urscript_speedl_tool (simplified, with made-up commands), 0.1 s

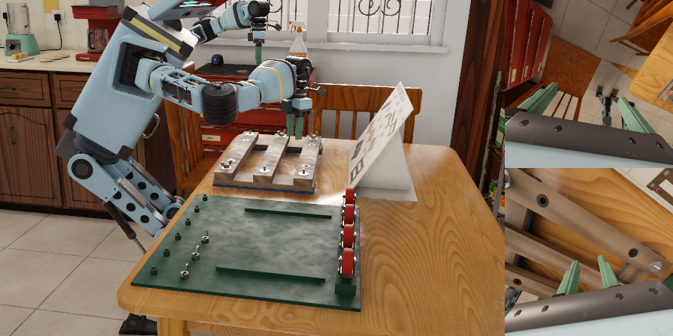R 141 461 1647, 1 100 1, 53 0 -85, 34. L 30 319 2304, 1 100 0, 2 0 -100, 110. Base. Camera 1338, 1 33 94, 100 -2 0

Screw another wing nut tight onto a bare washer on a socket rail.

right: speedl(in_tool([-0.232, 0.135, 0.003, 0.01, -0.01, -0.44]), a=5)
right: rq_move(176)
left: speedl(in_tool([0.000, 0.000, 0.000, 0.00, 0.00, 0.00]), a=5)
left: rq_move(0)
set_base([0.000, 0.000, 0.00])
